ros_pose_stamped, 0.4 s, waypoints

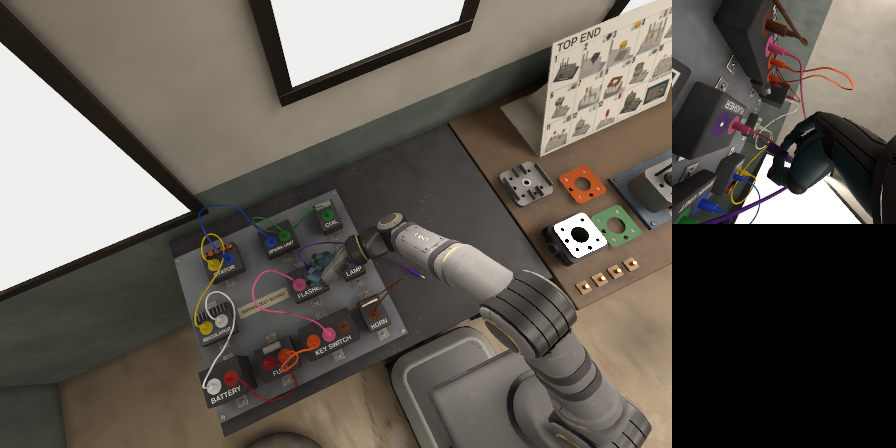R 513 320 128, 60 68 -43, -70 70 13, 2, tips 16 28 90, 16 48 92, 6 38 53. Base. Camera 287 291 901, 35 -9 -93, -41 -91 -6
pose: {position: {x: 0.5133, y: 0.3202, z: 0.1282}, orientation: {x: -0.290, y: 0.795, z: 0.254, w: 0.468}}
gripper: {position: 0.0020}
thumb: {thumb_x: 0.0156, thumb_y: 0.0283, thumb_z: 0.0905}
index: {index_x: 0.0157, index_y: 0.0478, index_z: 0.0919}
middle: {middle_x: 0.0058, middle_y: 0.0379, middle_z: 0.0534}
base: {forward: 0.0000, left: 0.0000, turn_left: 0.000}

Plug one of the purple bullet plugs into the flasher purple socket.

pose: {position: {x: 0.5083, y: 0.3195, z: 0.0963}, orientation: {x: -0.300, y: 0.752, z: 0.237, w: 0.536}}
gripper: {position: 0.0000}
thumb: {thumb_x: 0.0159, thumb_y: 0.0327, thumb_z: 0.0884}
index: {index_x: 0.0164, index_y: 0.0433, index_z: 0.0896}
middle: {middle_x: 0.0058, middle_y: 0.0380, middle_z: 0.0533}
base: {forward: 0.0001, left: 0.0000, turn_left: 0.000}
